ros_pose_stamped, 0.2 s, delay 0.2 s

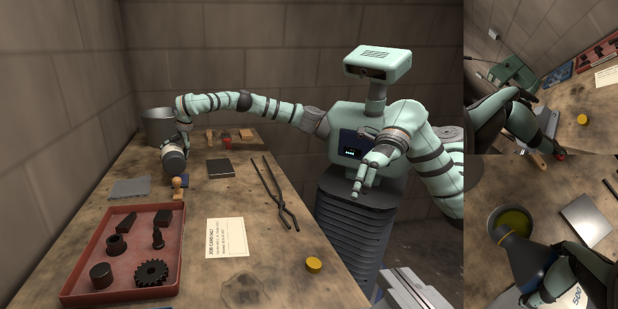R 615 -566 88, 60 -50 -62, -55 30 -78, 70, tips 12 -1 104, 19 84 105, 3 80 106. L 625 85 172, 33 -9 -94, -94 5 -33, 61, tips 13 11 103, 13 -89 104, 6 -36 62. Camera 1140 152 455, -72 -57 -40, -62 78 -1
right_pose: {position: {x: 0.6149, y: -0.5663, z: 0.0880}, orientation: {x: -0.430, y: 0.791, z: -0.405, w: 0.160}}
right_gripper: {position: 0.0701}
right_thumb: {thumb_x: 0.0120, thumb_y: -0.0010, thumb_z: 0.1039}
right_index: {index_x: 0.0191, index_y: 0.0837, index_z: 0.1048}
right_middle: {middle_x: 0.0030, middle_y: 0.0798, middle_z: 0.1058}
left_pose: {position: {x: 0.6246, y: 0.0850, z: 0.1720}, orientation: {x: -0.673, y: 0.720, z: -0.145, w: 0.092}}
left_gripper: {position: 0.0608}
left_thumb: {thumb_x: 0.0127, thumb_y: 0.0107, thumb_z: 0.1029}
left_index: {index_x: 0.0126, index_y: -0.0889, index_z: 0.1037}
left_middle: {middle_x: 0.0057, middle_y: -0.0364, middle_z: 0.0625}

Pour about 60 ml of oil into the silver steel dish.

right_pose: {position: {x: 0.6123, y: -0.5690, z: 0.1091}, orientation: {x: -0.471, y: 0.762, z: -0.440, w: 0.060}}
right_gripper: {position: 0.0552}
right_thumb: {thumb_x: 0.0172, thumb_y: 0.0516, thumb_z: 0.0926}
right_index: {index_x: 0.0171, index_y: 0.0487, index_z: 0.1057}
right_middle: {middle_x: 0.0034, middle_y: 0.0568, middle_z: 0.1015}
left_pose: {position: {x: 0.6245, y: 0.0850, z: 0.1722}, orientation: {x: -0.673, y: 0.720, z: -0.145, w: 0.092}}
left_gripper: {position: 0.0609}
left_thumb: {thumb_x: 0.0127, thumb_y: 0.0109, thumb_z: 0.1028}
left_index: {index_x: 0.0127, index_y: -0.0891, index_z: 0.1036}
left_middle: {middle_x: 0.0057, middle_y: -0.0364, middle_z: 0.0626}
